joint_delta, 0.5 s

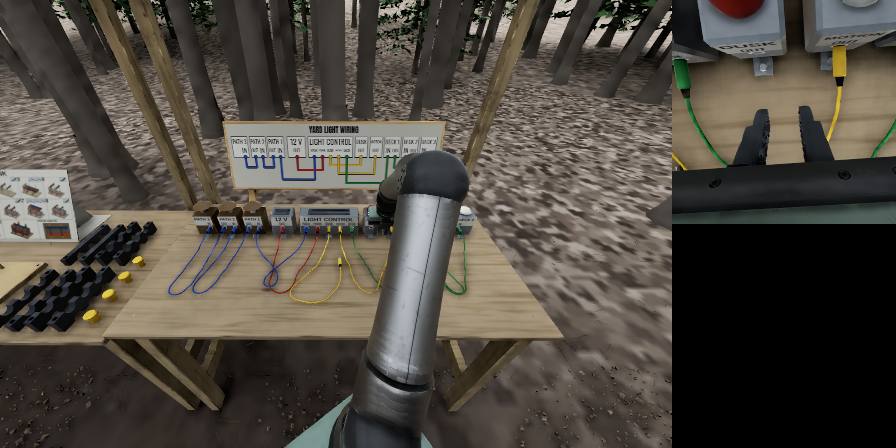R joints 53 35 13 94 -8 36 -4, 492 -409 78, 23 -15 -96, -54 -84 0, 26. Torso joints 483. Head -33 39. Camera 5 103 666, 65 -42 -63, -54 -84 0

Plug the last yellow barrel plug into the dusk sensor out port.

R397422483647485432595500 E499500
